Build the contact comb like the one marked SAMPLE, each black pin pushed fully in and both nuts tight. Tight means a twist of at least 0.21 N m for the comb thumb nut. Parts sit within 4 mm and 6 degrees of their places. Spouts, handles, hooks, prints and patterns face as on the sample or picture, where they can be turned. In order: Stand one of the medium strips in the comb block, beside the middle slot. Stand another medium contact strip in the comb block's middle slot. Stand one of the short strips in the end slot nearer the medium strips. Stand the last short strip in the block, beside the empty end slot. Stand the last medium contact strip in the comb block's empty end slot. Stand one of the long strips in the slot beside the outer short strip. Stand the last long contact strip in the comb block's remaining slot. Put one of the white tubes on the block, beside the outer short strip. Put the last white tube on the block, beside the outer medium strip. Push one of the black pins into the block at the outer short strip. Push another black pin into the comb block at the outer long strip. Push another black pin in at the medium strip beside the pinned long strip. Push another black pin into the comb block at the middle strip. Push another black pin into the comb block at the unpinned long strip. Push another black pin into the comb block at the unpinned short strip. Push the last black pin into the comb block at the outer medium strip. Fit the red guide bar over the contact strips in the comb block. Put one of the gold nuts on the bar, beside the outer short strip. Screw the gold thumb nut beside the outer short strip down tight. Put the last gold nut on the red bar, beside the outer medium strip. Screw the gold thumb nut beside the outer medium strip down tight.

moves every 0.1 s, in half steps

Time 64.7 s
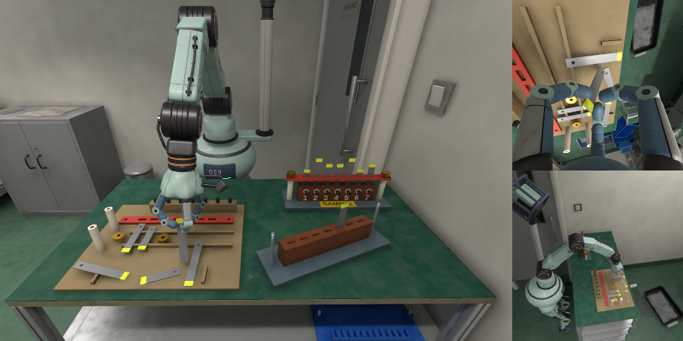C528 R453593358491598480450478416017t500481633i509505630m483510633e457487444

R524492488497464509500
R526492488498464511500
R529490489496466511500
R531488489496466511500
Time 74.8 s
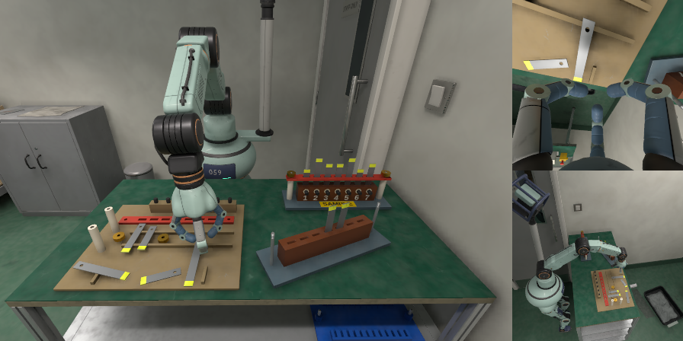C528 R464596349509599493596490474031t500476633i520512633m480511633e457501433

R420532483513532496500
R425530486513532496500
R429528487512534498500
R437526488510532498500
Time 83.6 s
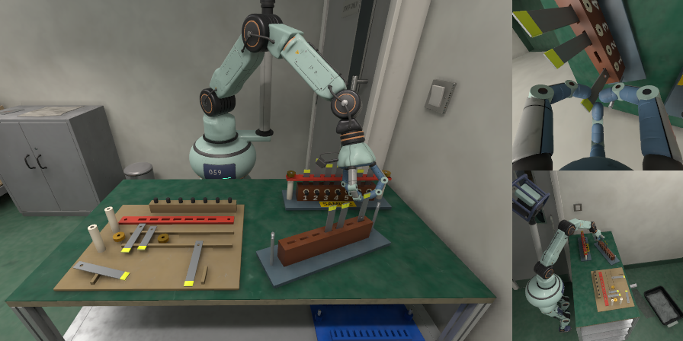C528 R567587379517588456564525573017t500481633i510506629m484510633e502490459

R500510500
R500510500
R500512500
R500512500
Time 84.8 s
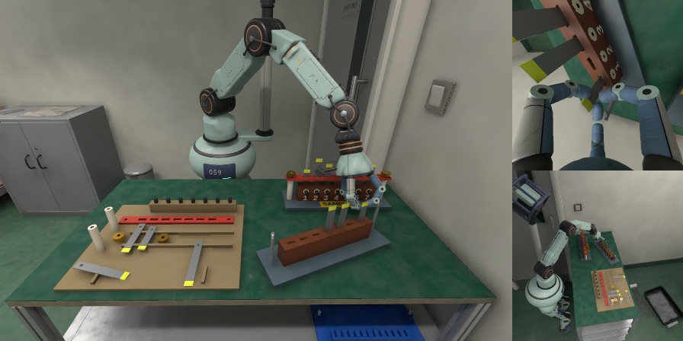C528 R567594378517588456564525573017t500481633i510506629m484510633e504492457

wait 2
Rt500502498m502497498
Rt500500501m501500500
Rt500498500i502501500m498501500
Rt500496500i503502500m497502500
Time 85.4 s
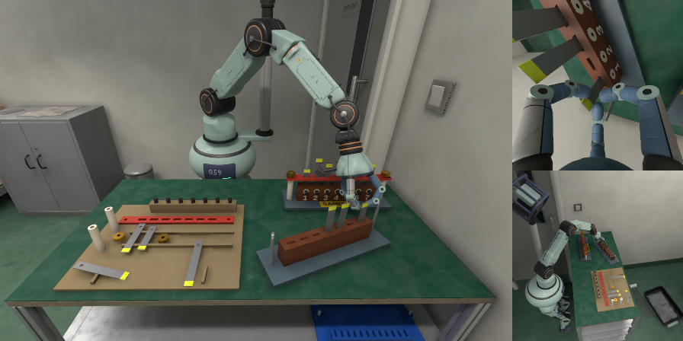C528 R567594378517588456564525573019t500480633i511506629m483510633e504492457

hold
Rt500499500i505503502m499500500
Ri505503503
Ri505503503
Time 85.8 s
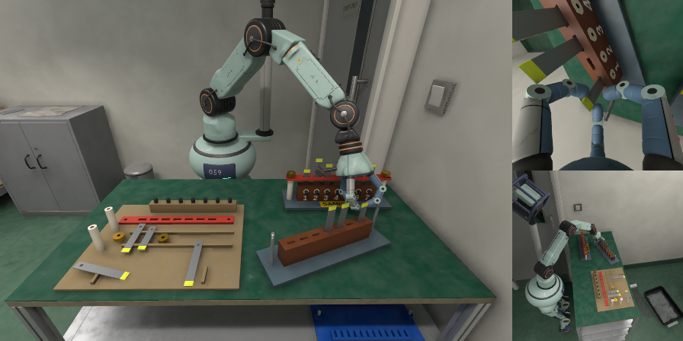C528 R567594378517588456564525573025t500478633i515509631m481511633e504492457

R500494500
R500486500
R499472506500500502500
R496458515501500506500
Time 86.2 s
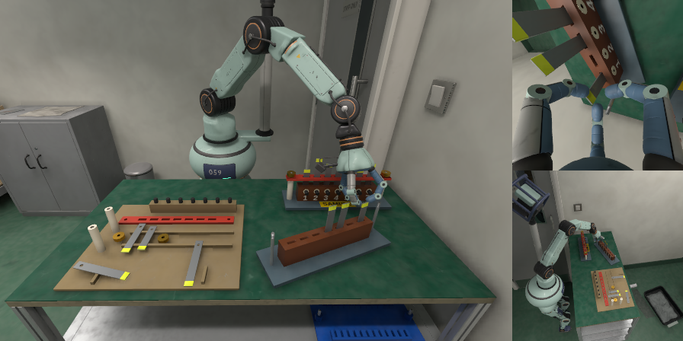C528 R566589379516588456564525573027t500478633i518510632m481511633e503491458

R477454520504502512500
R445460523511506518500
R419474511517512519500
R401486492521516515500
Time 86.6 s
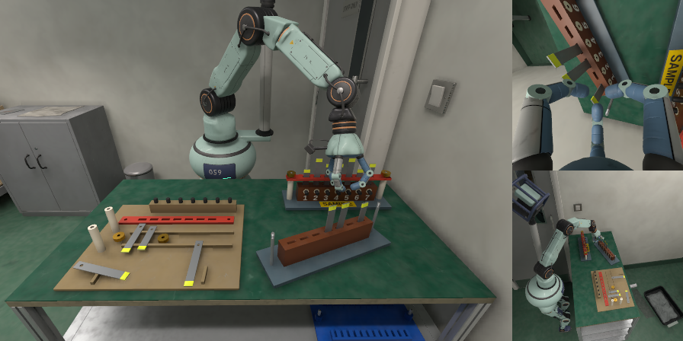C528 R553582383503593464565526571027t500478633i518510632m481511633e498485461

R393498477522518511500
R390502472522520509500
R394506471520518509500t500499499i502501500m498501500
R392510471519518507500
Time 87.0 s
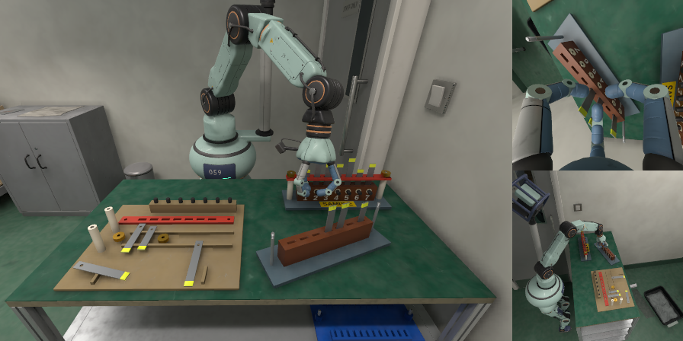C528 R532582378494597477572520566027t500478633i518510632m481511633e490484456

R394514473517518507500i502501500
R394514473516516510500t500499500
R394516471514518510500
R396518471512520508500
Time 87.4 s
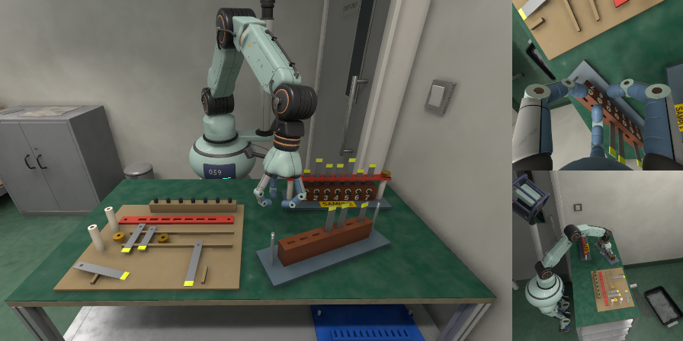C528 R508586373487599491580516558030t500477632i520511632m480512633e482487449

R395518469508520511500
R397518468506522511500
R395520469504524512500
R398520470500524510500
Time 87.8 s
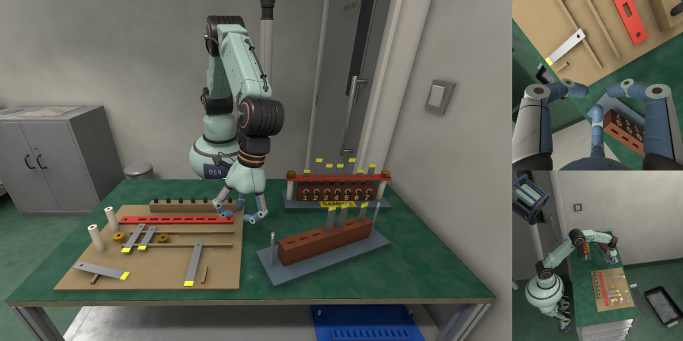C528 R482590365478597500588520543031t500477632i520511632m480512633e475492442

R395520469498526511500
R395520467498526511500
R397524468497524509500
R397524468495524507500
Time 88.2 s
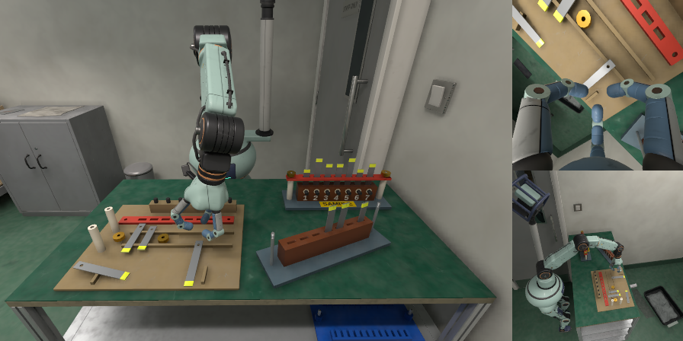C528 R459595359472596503593527525031t500477632i520511632m480512633e467498436

R395524469495526507500
R398526470495524505500
R396526471494524501500
R396524473492524499500
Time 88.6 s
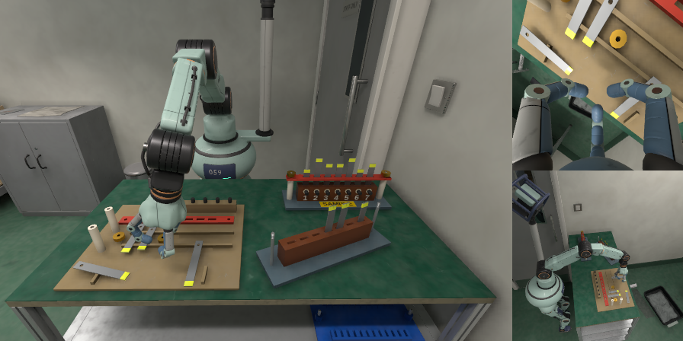C528 R439600353471595505595529508031t500477632i520511632m480512633e457507430

R396524473490524500500
R400522472490524500500
R419526477492520499500
R445534487494514499500
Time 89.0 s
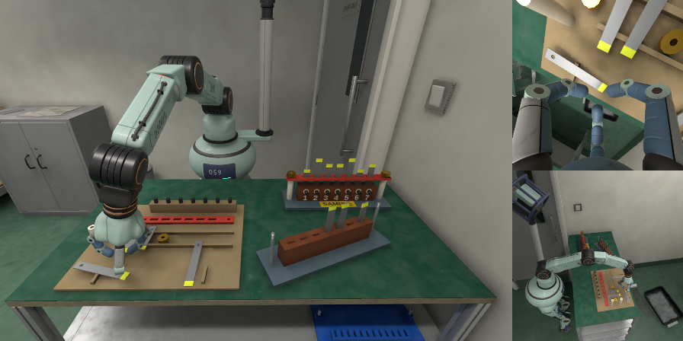C528 R418605347472596504596528490031t500477632i520511632m480512633e445516426

R468532493494508501500
R489516498
R498502498
hold
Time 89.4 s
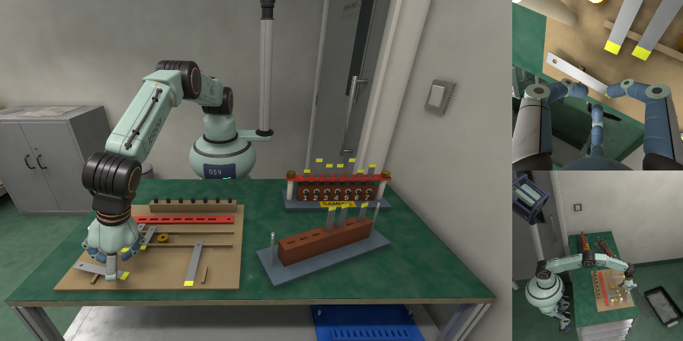C528 R414609346472596502595528486031t500477632i520511632m480512633e443519425

hold
R496510499
R491520497502500500500
R494526499
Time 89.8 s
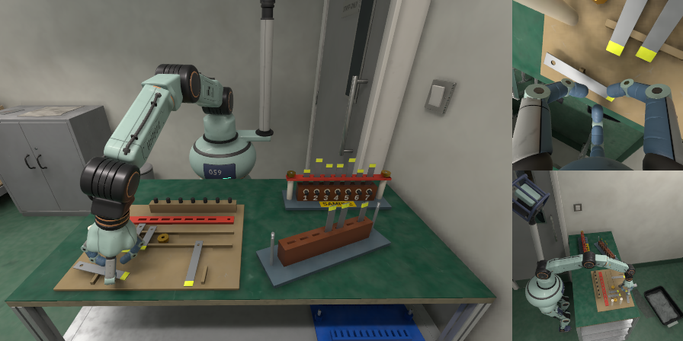C528 R413612346472596503595528486031t500477632i520511632m480512633e443522424

R498526498
R500522500
R500516500
hold
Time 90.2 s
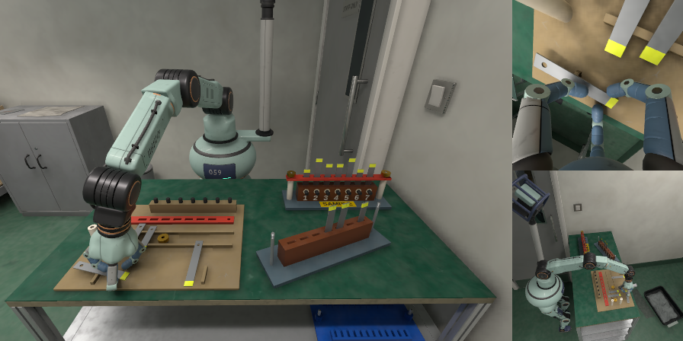C528 R413617346472596503595528486031t500477632i520511632m480512633e442525423

hold
Rt500505500i496498500m505498500
hold
Rt500505500i496498500m505498500
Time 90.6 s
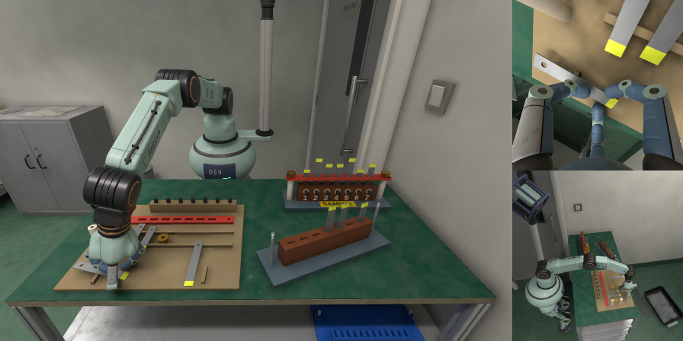C528 R413616346472596503595528486025t500480632i518510633m483510633e442525423

Rt500504500i496498500m504497500
Ri499500500m500499500
Rt500499499i497499498m503498498
Rt500500498i495497496m506497496
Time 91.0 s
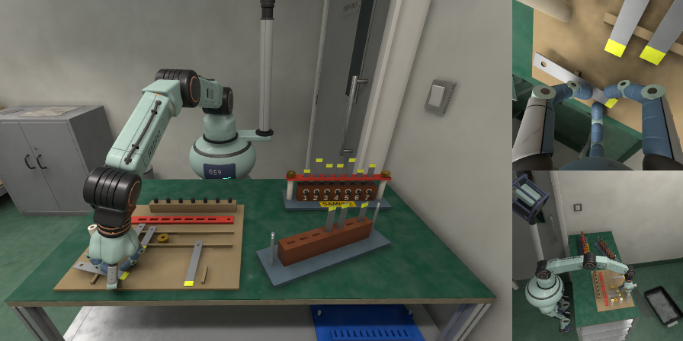C528 R413616346472596503595528486021t500483632i517509633m483509633e442525423

hold
hold
hold
hold
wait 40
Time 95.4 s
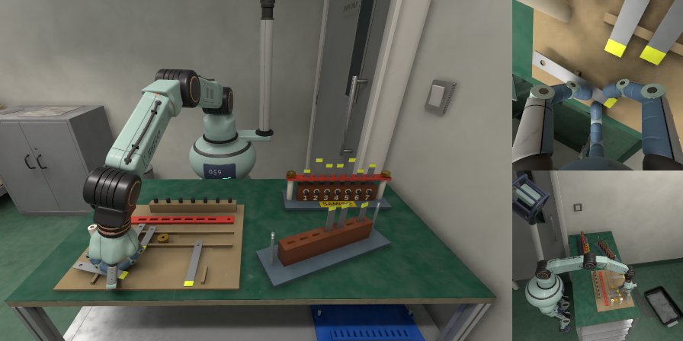C528 R413616346472596503595528486019t500483631i517507632m484507633e442525423

R500494500
R500486500
R498476500
R494470501
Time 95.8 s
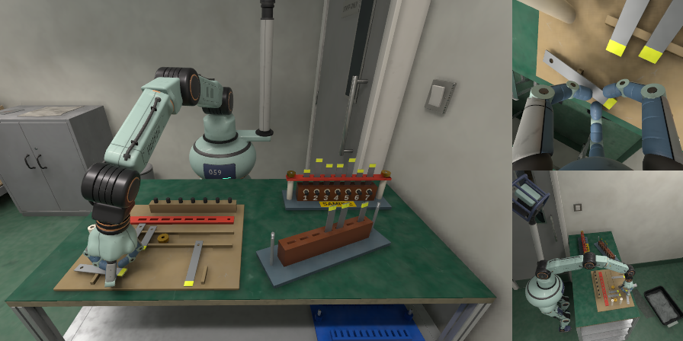C528 R413613346472596503595528486019t500483631i517507632m484507633e442523424

R490462502
R486458502
R482452503
R476456504
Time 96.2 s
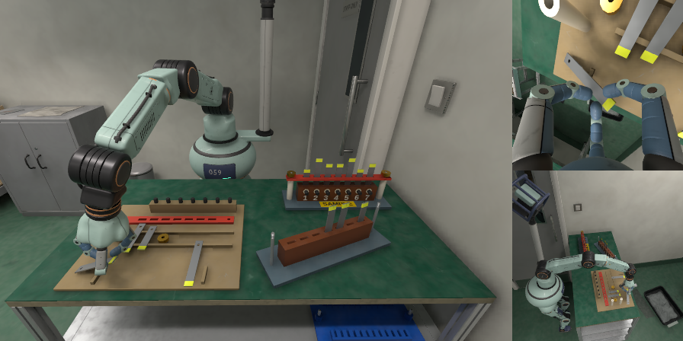C528 R410604346472596503595528486019t500483631i517507632m484507633e441518426

R472458503
R472464505
R474472504
R478478502
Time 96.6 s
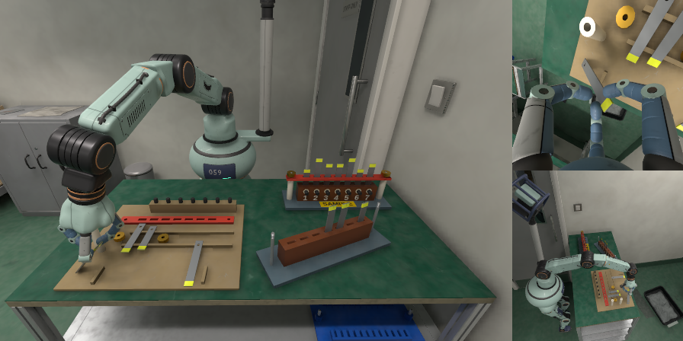C528 R404597347472596503595528486019t500483631i517507632m484507633e438515427

R486488502
hold
hold
hold
hold
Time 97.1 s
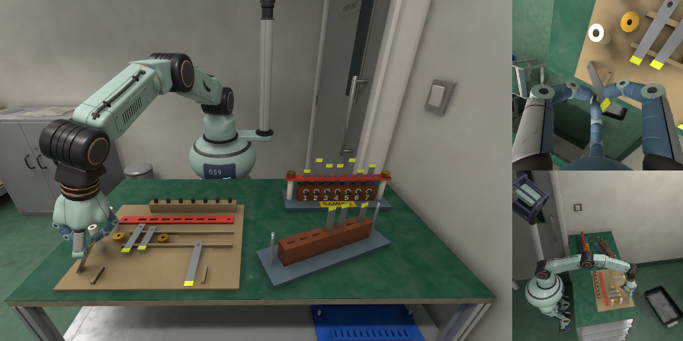C528 R402595347472596503595528486019t500483631i517507632m484507633e438515428

hold
hold
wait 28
R518484497498504502500
R537470494496508503500
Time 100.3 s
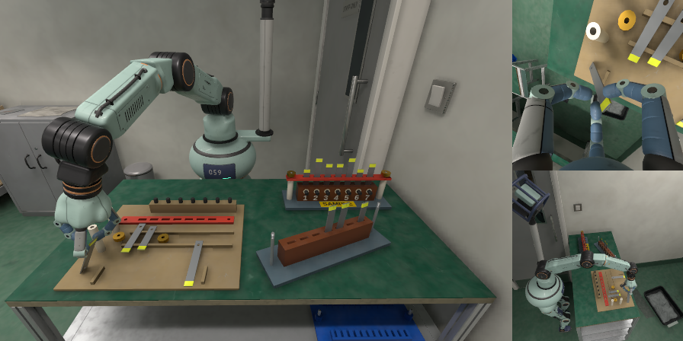C528 R405593347472596503594528484019t500483631i517507632m484507633e439514428

R565470491494514503500
R588478491492518503500t500501500
R602480493490520500500
R607478494487520496500
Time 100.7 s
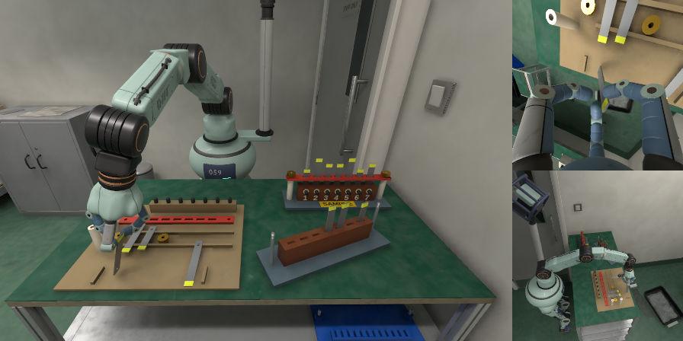C528 R421588345471596501592528471018t500484631i516507632m485507632e448509429

R607478496487520494500t500501500i493499498m506498497
R605478497488518492500t500502500i496499499m503499499
R607480494488516490500t500500502i501501503m498502503
R606480492486516490500t500500501i501500502m499501502
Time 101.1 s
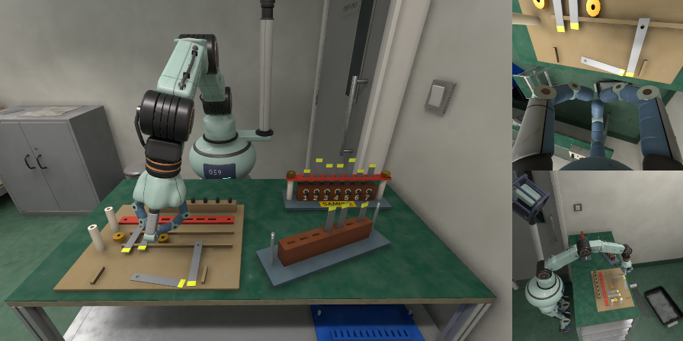C528 R447583344476597494587519455011t500485632i511507631m489506631e458504432

R606482490484514488500t500499502i503502503m497502503
R606482489482514489500t500500501i502501501m498501501
R606484489482514489500
R608486488482512489500
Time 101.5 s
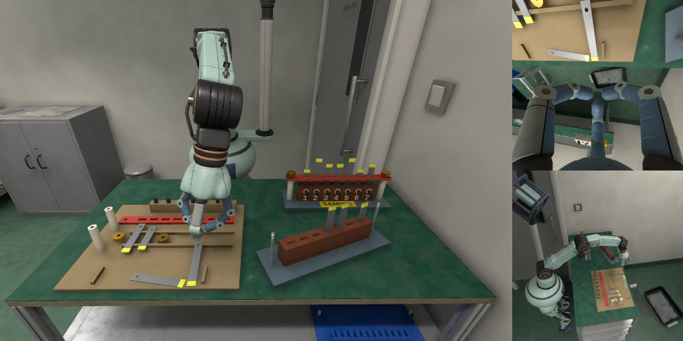C528 R471580341482597483583506444014t500485633i513508632m487508633e467500434

R604486491484510488500
R607486496484512487500
R606484501484512487500
R605482507486512486500
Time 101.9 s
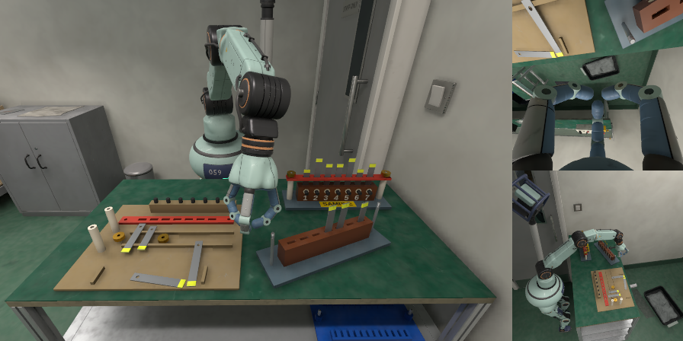C528 R495576340489596473577491437015t500485633i513508632m487508633e476498438

R602484513487514484500
R603484519487516484500
R604484525489516482500
R603488532491514481500
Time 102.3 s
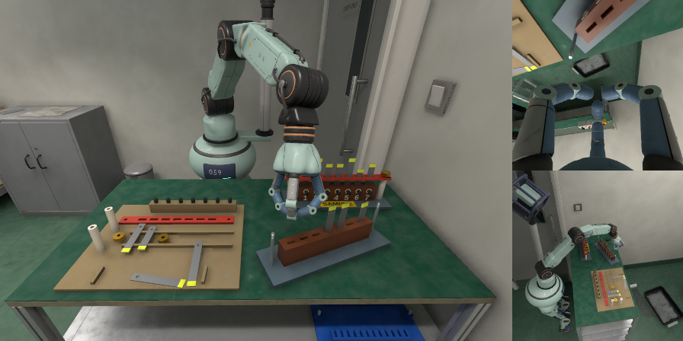C528 R518573345497594465567476430015t500485633i513508632m487508633e484495443

R599492534493514481500
R600496538494514479500
R600500540496514478500
R600504542498514478500
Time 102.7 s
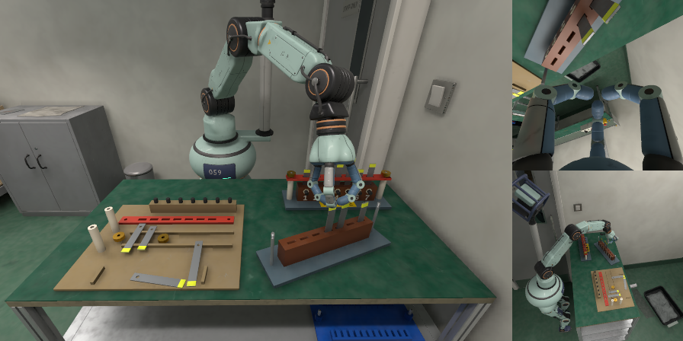C528 R540572353507592461554464424015t500485633i513508632m487508633e490492448

R595504549498514478500
R588502556501514480500
R570492569506516485500
R549488577507518491500
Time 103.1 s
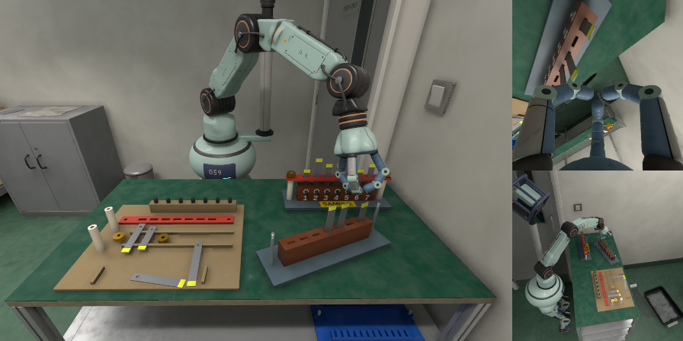C528 R556572365514591461541459419015t500485633i513508632m487508633e496490454

R523498563506516497500
R501512542506512501500
R495512521
R497504507502502502500
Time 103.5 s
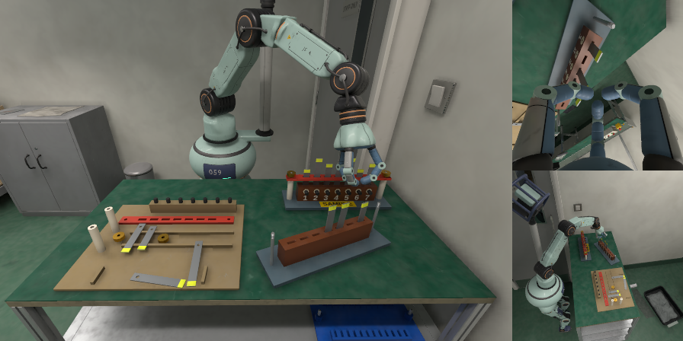C528 R559573375511592463533461414015t500485633i513508632m487508633e497486459

hold
hold
R481494497504500499500t500494500i505503500m495503500
R457488495508500499500t500492500i507504500m493504500
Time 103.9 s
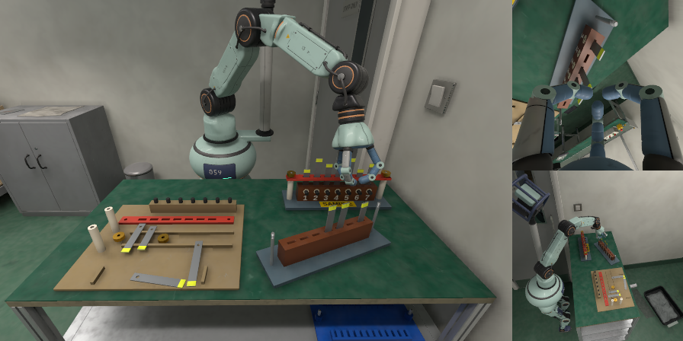C528 R556572375511593465533463413019t500482633i515509632m485509633e497486459

R428500496512502498500
R408516497514504500500
R396524495513506504500
R396522495511506506500
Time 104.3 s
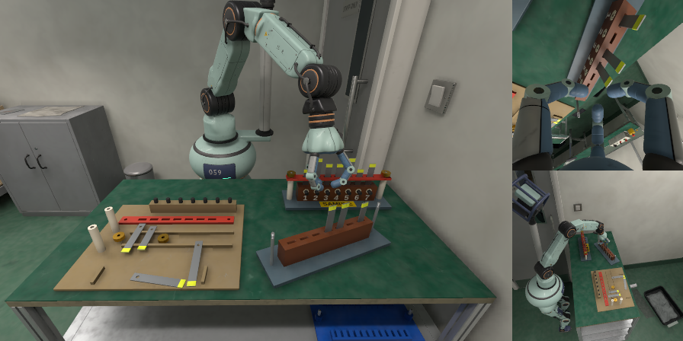C528 R536575374509596473531472409030t500477633i520512632m480512633e488482458

R396524495512506508500
R392524496512508510500
R392526496514508510500
R394526495516506510500
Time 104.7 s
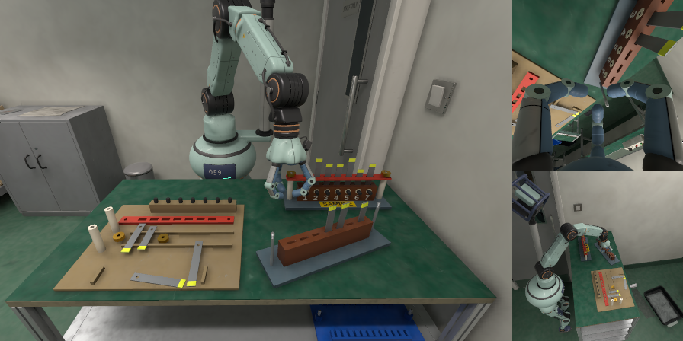C528 R512581373502598482527483405031t500477633i520512632m480512633e479480455

R396526495517506507500
R395526493517506505500
R391528494517508505500
R391526494515508506500
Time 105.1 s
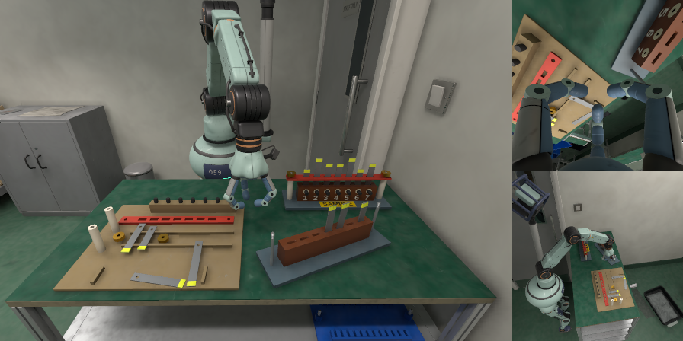C528 R489587373498600495523496403031t500477633i520512632m480512633e471483450

R394526495515508506500
R392526496515508506500
R392526496513510506500
R394526495513510506500
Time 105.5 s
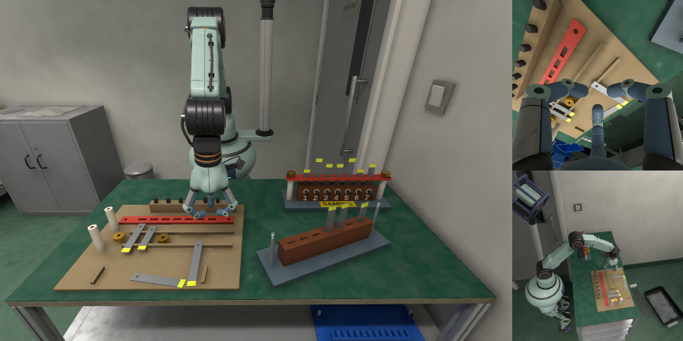C528 R464592372494600506516507402031t500477633i520512632m480512633e462487444

R394528495513510506500
R396530495513512504500
R394530495511512502500
R392530498508512501500
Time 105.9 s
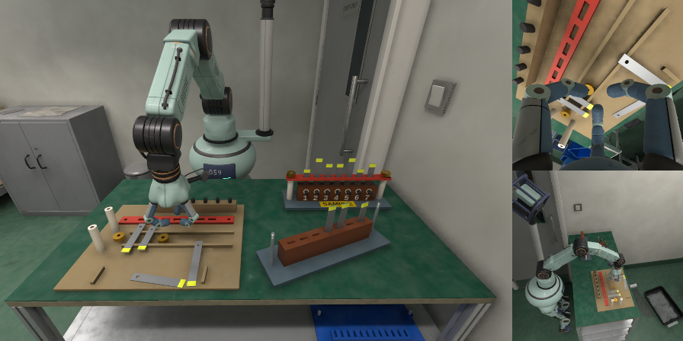C528 R441599371494599516507516402031t500477633i520512632m480512633e452495438

R396528497501512496500
R406530497497510492500
R431536499495506495500
R457538499495504497500
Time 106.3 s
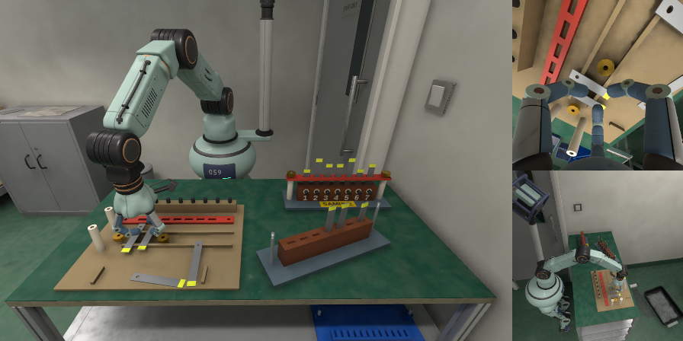C528 R423606371500599515502515401031t500477633i520512632m480512633e441500435

R482524499
hold
hold
hold
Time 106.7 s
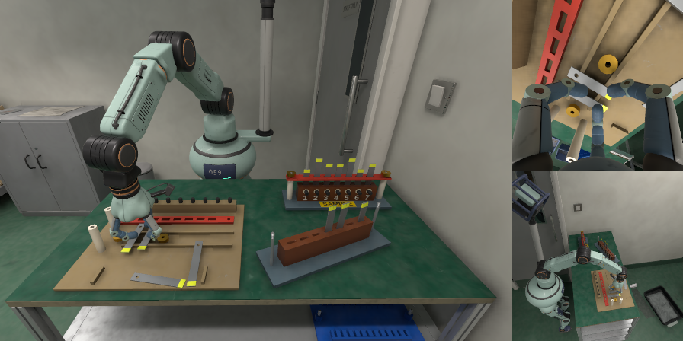C528 R422608371500599514501514401031t500477633i520512632m480512633e439502434

hold
R498510498
R494520499500500498500
R494524499
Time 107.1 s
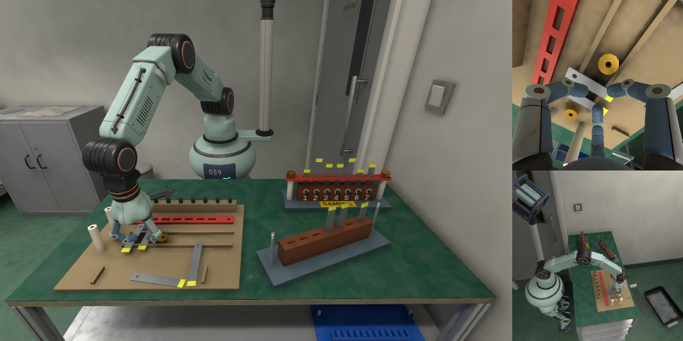C528 R421611371501599514501514401031t500477633i520512632m480512633e438503433

R498524498
R500522500
R502516500
hold
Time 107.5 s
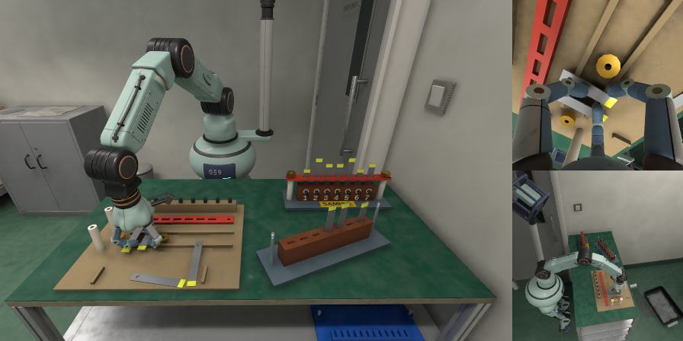C528 R421615370501599514501514401031t500477633i520512632m480512633e438506432

hold
Rt500506500i496498500m504497500
hold
Ri496498500m504497500
